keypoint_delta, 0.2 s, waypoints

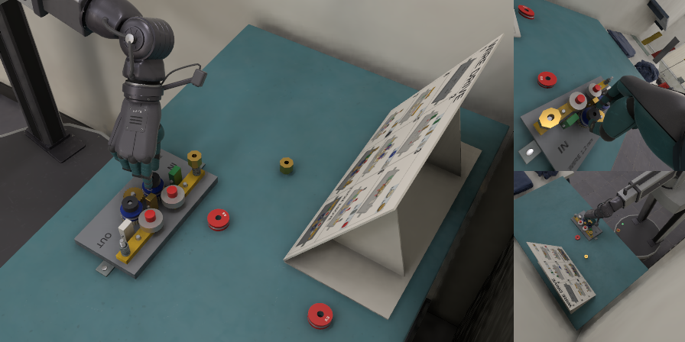R -176 820 666, 0 100 0, -19 0 -98, 8, tips 15 27 122, 16 68 123, 7 32 71, -8 28 66, -17 31 57. Base. Camera 890, 1 77 63, 100 -1 0

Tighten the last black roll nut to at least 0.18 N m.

R499500501487500503516499494t500497500i500502500m500502509r500501505l499501509 B500500500
